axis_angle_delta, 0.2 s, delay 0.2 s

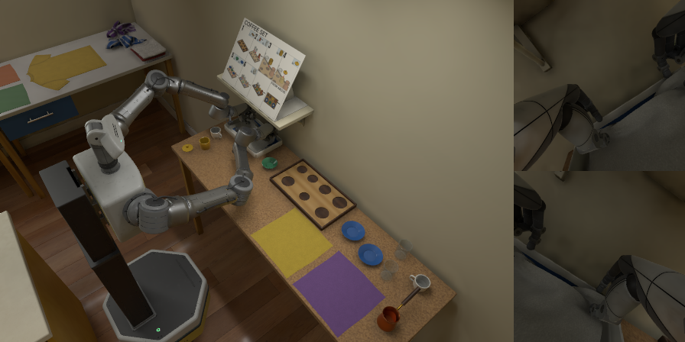R 862 63 43, 46 7 -89, 89 0 46, 13, tips 15 31 134, 16 71 135, 7 47 80, -11 43 71. L 866 238 42, 45 -8 -89, -89 4 -46, 14, tips 15 -30 134, 17 -71 135, 7 -48 78, -11 -43 72. Base. Camera -70 -1057 1360, 40 54 -74, 79 -61 -1

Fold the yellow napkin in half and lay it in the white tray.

right position: 0.7 0.0 0.1; gripper: 1.3; thumb: 0.0 -0.1 0.0; index: 0.0 0.0 0.0; middle: 0.0 0.0 0.0; ring: 0.0 0.0 0.0
left position: 0.7 0.0 0.3; rotation: -0.68 0.73 -0.02 0.3; gripper: 1.3; thumb: 0.0 0.0 0.0; index: 0.0 0.0 0.0; middle: 0.0 0.1 0.2; ring: 0.0 0.0 -0.1
